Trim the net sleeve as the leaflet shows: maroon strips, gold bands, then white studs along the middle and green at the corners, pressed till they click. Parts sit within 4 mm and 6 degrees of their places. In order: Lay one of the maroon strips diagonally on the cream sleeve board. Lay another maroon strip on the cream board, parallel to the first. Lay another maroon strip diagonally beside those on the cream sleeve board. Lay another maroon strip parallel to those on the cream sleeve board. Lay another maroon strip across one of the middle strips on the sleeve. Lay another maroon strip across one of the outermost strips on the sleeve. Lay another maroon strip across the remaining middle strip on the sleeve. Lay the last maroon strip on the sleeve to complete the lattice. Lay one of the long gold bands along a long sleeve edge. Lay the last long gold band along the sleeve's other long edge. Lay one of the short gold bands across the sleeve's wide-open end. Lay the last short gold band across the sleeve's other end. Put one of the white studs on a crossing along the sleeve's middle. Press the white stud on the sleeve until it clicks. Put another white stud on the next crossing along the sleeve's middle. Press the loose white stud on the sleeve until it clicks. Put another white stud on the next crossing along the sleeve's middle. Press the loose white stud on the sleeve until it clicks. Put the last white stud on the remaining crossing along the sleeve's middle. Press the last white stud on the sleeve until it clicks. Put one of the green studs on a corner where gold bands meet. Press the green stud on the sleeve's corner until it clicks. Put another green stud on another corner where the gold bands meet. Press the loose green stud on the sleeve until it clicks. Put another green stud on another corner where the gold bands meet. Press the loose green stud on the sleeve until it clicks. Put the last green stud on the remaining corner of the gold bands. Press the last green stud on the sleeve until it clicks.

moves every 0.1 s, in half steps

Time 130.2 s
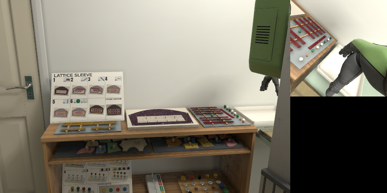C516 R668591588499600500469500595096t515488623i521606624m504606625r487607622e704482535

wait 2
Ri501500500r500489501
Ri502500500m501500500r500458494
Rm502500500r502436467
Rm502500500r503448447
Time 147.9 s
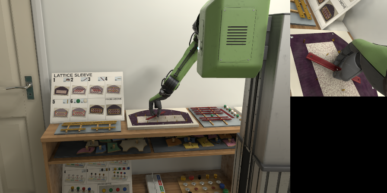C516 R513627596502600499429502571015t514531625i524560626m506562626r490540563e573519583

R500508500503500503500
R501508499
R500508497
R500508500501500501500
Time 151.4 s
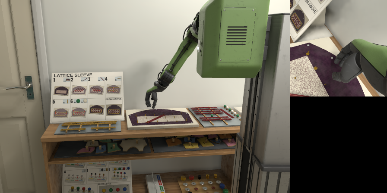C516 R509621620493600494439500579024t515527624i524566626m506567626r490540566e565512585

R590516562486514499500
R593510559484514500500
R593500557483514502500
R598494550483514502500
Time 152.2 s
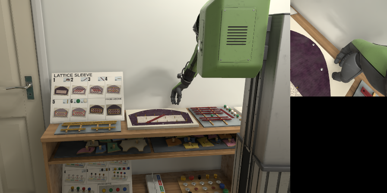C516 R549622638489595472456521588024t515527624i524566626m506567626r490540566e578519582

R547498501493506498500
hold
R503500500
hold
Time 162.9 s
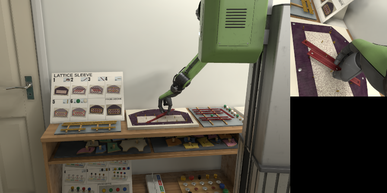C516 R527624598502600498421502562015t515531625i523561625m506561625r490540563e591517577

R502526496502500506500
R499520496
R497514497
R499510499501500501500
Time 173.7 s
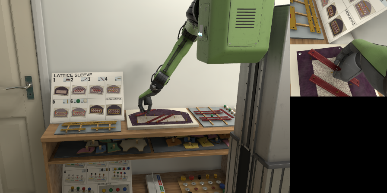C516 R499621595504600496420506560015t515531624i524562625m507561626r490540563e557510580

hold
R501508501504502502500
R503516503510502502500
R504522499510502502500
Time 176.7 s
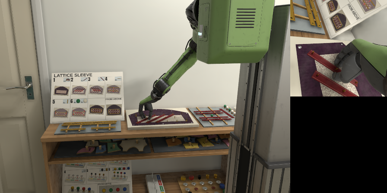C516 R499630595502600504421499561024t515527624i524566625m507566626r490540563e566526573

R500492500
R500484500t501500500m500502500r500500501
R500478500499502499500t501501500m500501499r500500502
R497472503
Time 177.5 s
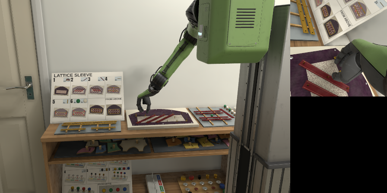C516 R496621599502600503423499564024t515527624i524566625m507567625r490540566e559514579

R543500566496522501500
R570510569494526500500
R581510564494526500500
R581504567496528498500
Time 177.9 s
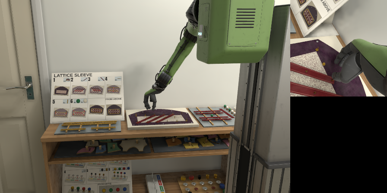C516 R508622613502600499436502577024t515527624i524566625m507567625r490540566e560511579

R574496568497528500500
R562494555497522500500
R547496535499516499500
R529498517
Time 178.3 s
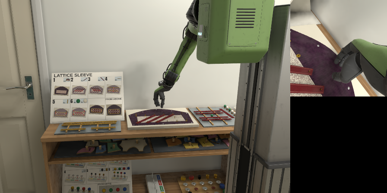C516 R522621624502600497449504586024t515527624i524566625m507567625r490540566e561510579

R511498503500504500500
hold
hold
hold
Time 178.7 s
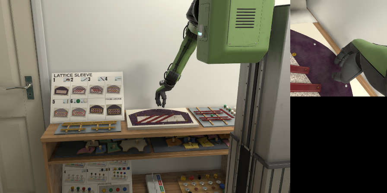C516 R523621625502600496451504587024t515527624i524566625m507567625r490540566e562510580

R500500500
B500500496
B500500485
B500500468
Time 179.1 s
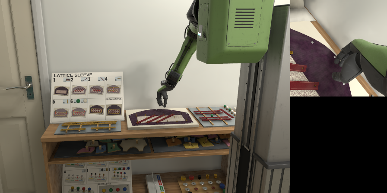C516 R527621626502600497453504588024t515527624i524566625m507567625r490540566e563510580

R503500500 B500500452
R506500500 B500500439
R506500500 B500500432
B500500428
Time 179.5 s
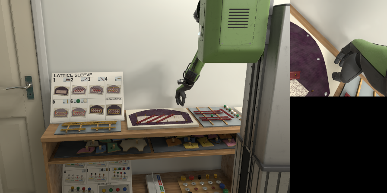C516 R558621632502600496469504595024t515527624i524566625m507567625r490540566e583510580

B500500429
B500500435
B500500445
B500500458
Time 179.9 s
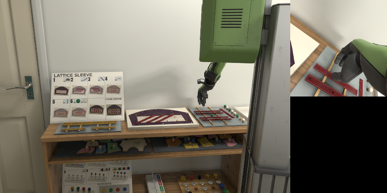C516 R590621632501600496487504599024t515527624i524566625m507567625r490540566e606510576

R497498500 B500500474
hold
R494498500
hold
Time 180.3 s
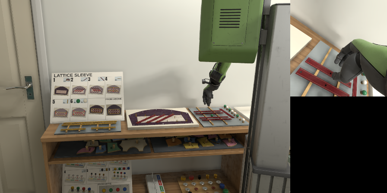C516 R595621631500600496490504599024t515527624i524566625m507567625r490540566e612510574

hold
hold
R506514500504500502500
R507530499508502501500
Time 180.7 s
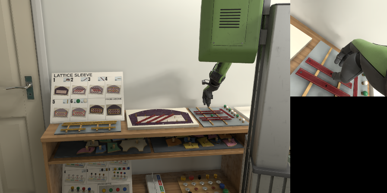C516 R595623632500600498490502599024t515527624i524566625m507567625r490540566e612511573

R507540499508502501500
R504540499507500502500
R500534500506500500500
R497526500
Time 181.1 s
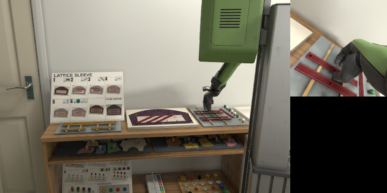C516 R595631631500600502490498599024t515527624i524566625m507567625r490540566e615524566

R500518500
R500512500
R500506500
hold
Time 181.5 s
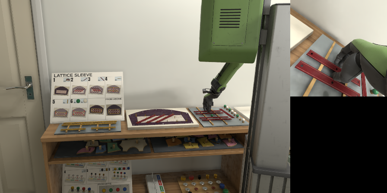C516 R595633631500600503490497599024t515527624i524566625m507567625r490540566e615528564

R500502500t500504500i500496500m500496500
R499502501500500500500t500504500i500495500m500495500
Ri500495500m500495500
Rt500505500i500495500m500495500
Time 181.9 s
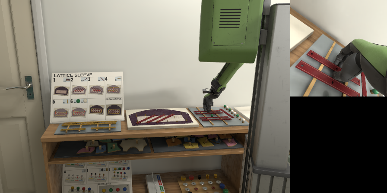C516 R595633631500600503490497599017t515529624i524561626m507562625r490540566e615528564

Ri500495500m500495500
Rt501500500i500498500m500494500
Rt500504499m500499499
Ri499499499r500500498
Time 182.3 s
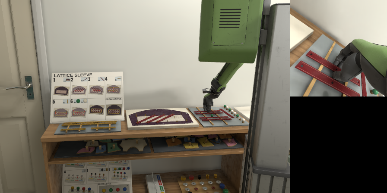C516 R595633631500600503490497599016t515529625i524560626m507560626r490540566e615528564

hold
Rr500500498
hold
hold
R501498501
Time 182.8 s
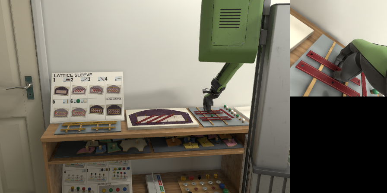C516 R595633631499600503490497599015t515530625i523560626m507560625r490540563e615528564

R501494501
R500486503
R497478500497500500500
R493468501497498500500
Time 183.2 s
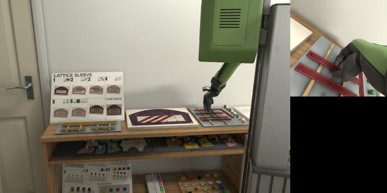C516 R595630631500600502490498599015t515530625i523560626m507561625r490540563e615524566

R484462503497496500500
R467468508499490499500
R447478510501484499500
R423480510503478500500
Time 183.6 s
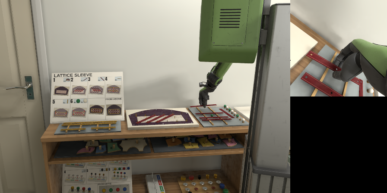C516 R587624633500600502482498598015t515530625i523560626m507561625r490540563e613516571

R403478503504472499500
R398486481501466499500
R402496459500464500500
R413506441497466500500
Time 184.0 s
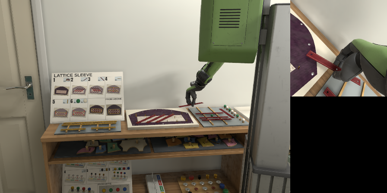C516 R567621628500600503459498591015t515530625i523560626m507561625r490540563e609515574

R421510429496466501500
R421506426497466503500
R418496428500464503500
R421492426501462501500
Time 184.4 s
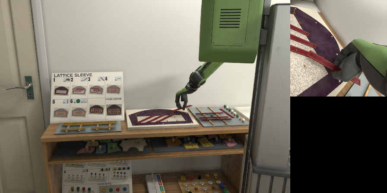C516 R550622613499600502437498578015t515530625i523560626m507561625r490540563e609518572

R430494421501464501500
R449496430500472503500
R468498446500480503500
R486500469499490501500
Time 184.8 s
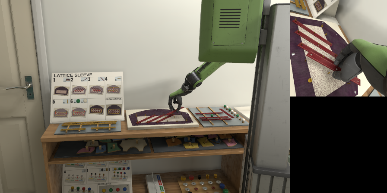C516 R540621600497600502424497565015t515530625i523560626m507561625r490540563e610521570

hold
R500500500
hold
R500502500
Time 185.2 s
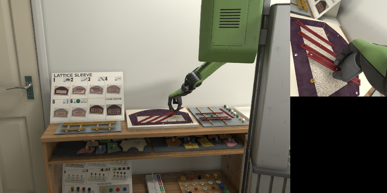C516 R540621599497600502424497565015t515530625i523560626m507561625r490540563e611522570

R503510500501500501500
R503520500501500504500
R501526499501500504500
R500526497503500503500
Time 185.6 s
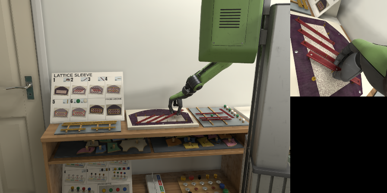C516 R540625599495600503424494564015t515530625i523560626m507561625r490540563e612527567

R499520499
R500514500501500501500
R500510500
R500508500
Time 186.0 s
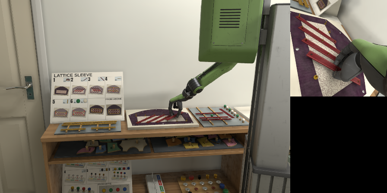C516 R540628599494600504424493564015t515530625i523560626m507561625r490540563e612532563

R500508500501500501500
R499508499
R499506499
hold
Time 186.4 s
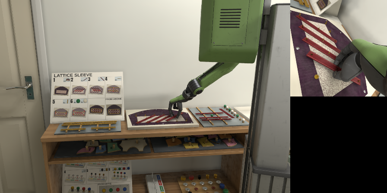C516 R540629599493600504424492564015t514530624i523560626m507561625r490540563e612533562

hold
Rt501502500i500499500
Rt500499500i500499500m500499500
Rt500498500i500501500m500502500
Rt500497500i500503500m500503500
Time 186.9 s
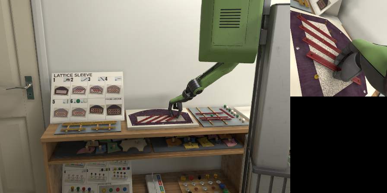C516 R540629599493600504424492564016t514530624i524561626m507561626r490540563e612533562

Rt500495500i500504500m500504500
Ri500504500
Rt500494501m500502500
Rt500494501
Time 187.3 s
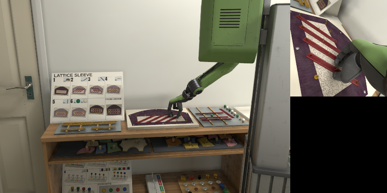C516 R540629599493600504424492564023t514528624i524566626m507565626r490540563e612533562

Rt500494501
R503498500t500494501
R503492500499500499500t500494501
R500484500t500497500m500501500
R497476503499500499500t501503500i500501500r500500501
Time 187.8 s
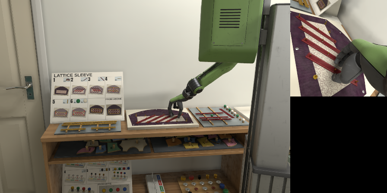C516 R540628599494600503424493564029t514522625i524566626m507566626r490540563e612531564

R498468507497502497500t501505500r500500502
R499466517497506497500t501504500
R499470533497510500500m499500500
R513480545497518500500r500500501
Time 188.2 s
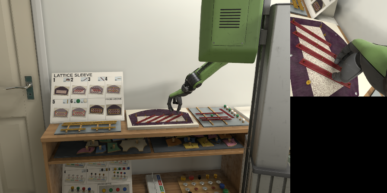C516 R540621603495600502426495567025t515527625i524567626m507566626r490540565e610522570

R541492549496528498500
R565504546495534494500t500501500
R583512539495536494500
R584510535495536494500
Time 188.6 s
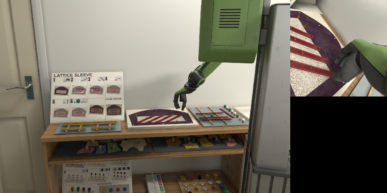C516 R552622612498600499443500582024t515527625i524567626m506567626r490540566e609516573

R580504536496536496500
R576498537499536496500
R576496537500536497500
R569494532501532499500
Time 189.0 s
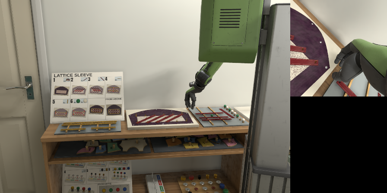C516 R568622620500600497466503594024t515528625i524567626m506567626r490540566e609511575

R557496522501526499500
R538496512501516499500
R518498505
hold
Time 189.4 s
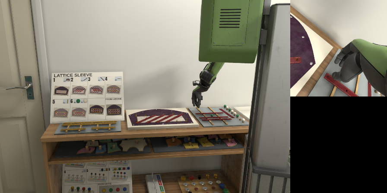C516 R577621624500600497479503598024t515528625i524567626m506567626r490540566e609509576

hold
hold
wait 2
R500498497
hold
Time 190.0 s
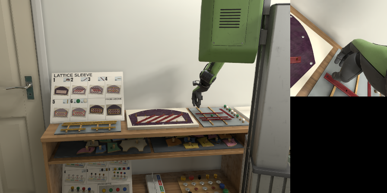C516 R577621624501600497479503598024t515528625i524567626m506567626r490540566e609509576

hold
R501500499500500500500
hold
B500500499
B500500489
B500500473
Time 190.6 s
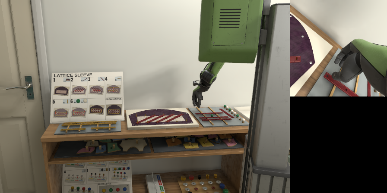C516 R578621623501600497480503598024t515528625i524567626m506567626r490540566e610509576

B500500460
B500500461
B500500475
hold
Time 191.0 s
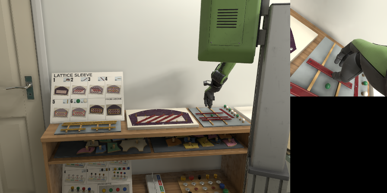C516 R596622622500600497490503599024t515528625i524567626m506567626r490540566e621509571

R494498500
hold
hold
hold
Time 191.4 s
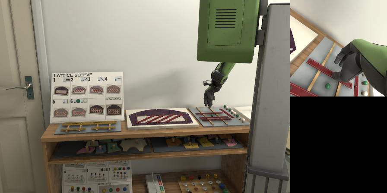C516 R595621622501600497490503599024t515528625i524567626m506567626r490540566e621509572

R503500500
R503508503503500500500
R502516506506500500500
R503524503506502500500
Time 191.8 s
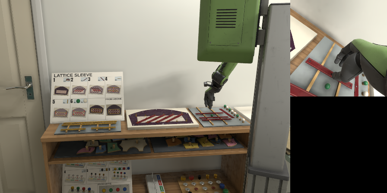C516 R595623623500600499489501599024t515528625i524567626m506567626r490540566e623512569

R503528500506502500500
R499530496
R495530494503500500500
R495526497
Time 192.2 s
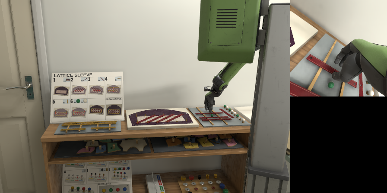C516 R595629622500600502490498599024t515528625i524567626m506567626r490540566e625522563

R497522500
R500516500
R500512500500500500500
hold
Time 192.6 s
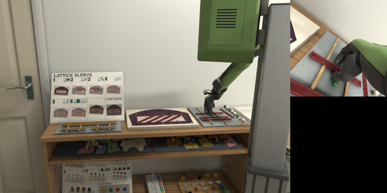C516 R595633622500600502490498599024t515528625i524567626m506567626r490540566e625528560

R500502500
R500502500500500500500
hold
Rt500506500i500493500m500494500
hold
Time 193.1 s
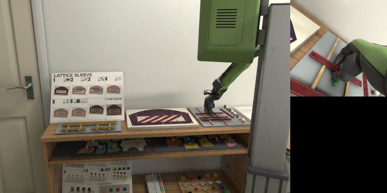C516 R595633622500600502490498599019t515529625i524563626m506564626r490540566e625528560

Rt500506500i500493500m500494500
Rt500502499i500495499m500494499
R500504503t501505499i500497499m500498499r500500499
Rr500500498
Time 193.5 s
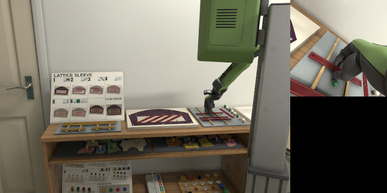C516 R595633622500600502490498599015t514530625i524560626m506560626r490540566e625528560

Rt501506499
Rr500500498
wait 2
R500498503
R500494503
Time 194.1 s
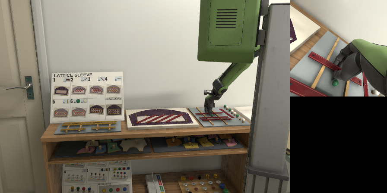C516 R595633622500600502490498599015t515531625i524560626m506561626r490540563e625527560

R498488504
R497480500
R493466501497498500500
R489460502496494501500
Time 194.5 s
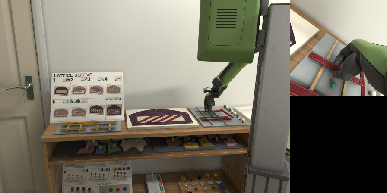C516 R595629622500600502490498599015t515531625i524560626m506561626r490540563e625522563

R477468507496488501500
R463478509499480501500
R444476512499472501500
R433470514498464504500
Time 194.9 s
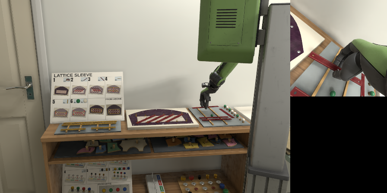C516 R587623624499600500476500597015t515531625i524560626m506561626r490540563e622515569

R427468514498460504500
R427466511498460504500
R429466507498462504500
R430466503500462503500
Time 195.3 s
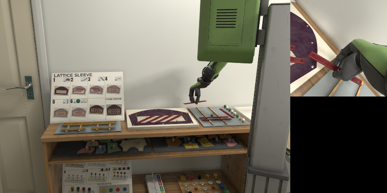C516 R572616626496600497450500587015t515531625i524560626m506561626r490540563e617509574

R432464502500460503500
R435464499500460503500
R437464495500460503500
R437464492500462503500
